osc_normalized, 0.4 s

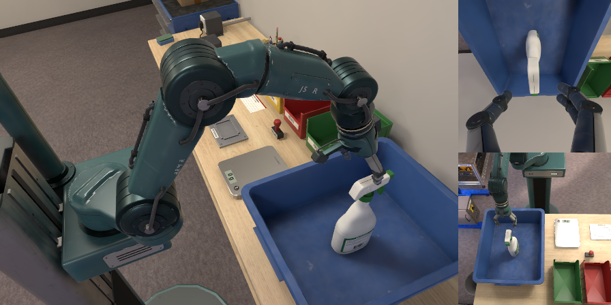R 569 -148 334, 34 0 -94, -1 100 0, 65, tips 0 -40 122, 10 39 123, -10 39 123. Camera 207 -478 821, 18 69 -70, 93 -35 -10

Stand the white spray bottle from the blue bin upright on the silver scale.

[0.071, -0.005, -0.243, 0.000, 0.002, -0.014, -0.01, 0.000, 0.000, 0.000, 0.000, -0.027, 0.000, 0.000, -0.027, 0.000]
